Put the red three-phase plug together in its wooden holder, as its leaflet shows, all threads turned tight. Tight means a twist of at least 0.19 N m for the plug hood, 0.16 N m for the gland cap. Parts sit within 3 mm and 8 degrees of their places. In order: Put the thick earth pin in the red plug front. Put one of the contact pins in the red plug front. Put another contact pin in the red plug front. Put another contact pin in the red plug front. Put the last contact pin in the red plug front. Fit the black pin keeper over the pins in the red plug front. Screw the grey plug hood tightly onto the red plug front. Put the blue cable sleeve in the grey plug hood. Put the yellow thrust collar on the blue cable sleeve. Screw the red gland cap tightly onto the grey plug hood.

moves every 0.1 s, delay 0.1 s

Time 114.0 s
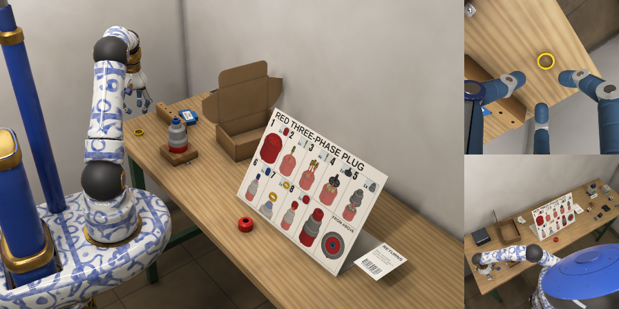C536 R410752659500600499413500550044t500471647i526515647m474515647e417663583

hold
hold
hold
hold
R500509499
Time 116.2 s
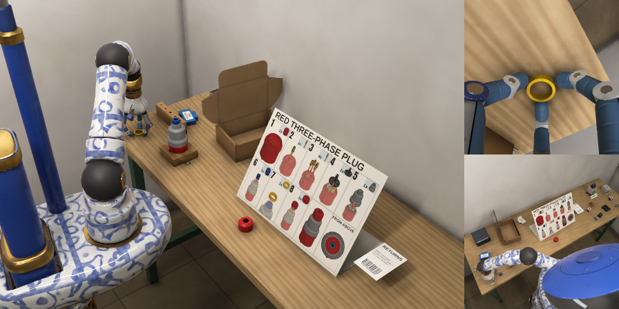C536 R408775659499600500413500549036t500475647i523513646m478513647e416671590

Rt500505500i496498500m504497500
Rt500505500i496497500m502499500
Rt500503498i496498498m504498498
R500503500500500500500t500507497i491495496m509495496
Rt500511495i487492493m514492493
hold
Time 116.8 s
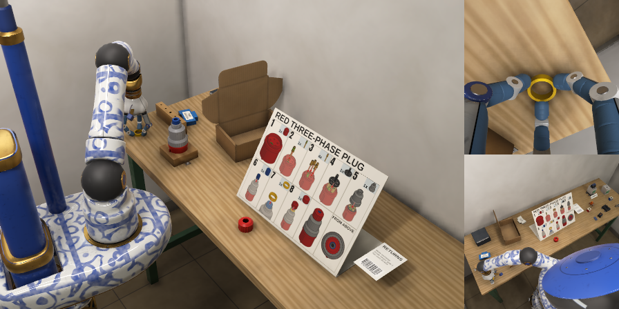C536 R408775659500600500413500549029t500478646i520512646m481511646e416671590

R500500500
R500490500
R500476500
R502460498
R505450496500501500500
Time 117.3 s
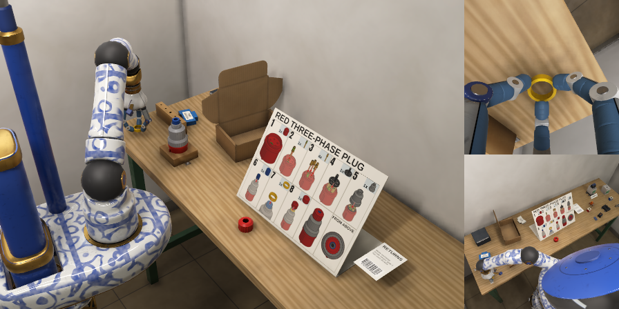C536 R408768659500600500413500549028t500478646i519511646m481511646e416669588

R516450487500504500500
R528456476499508500500
R537466467499510500500
R542474463499511500500
R545477462499512500500
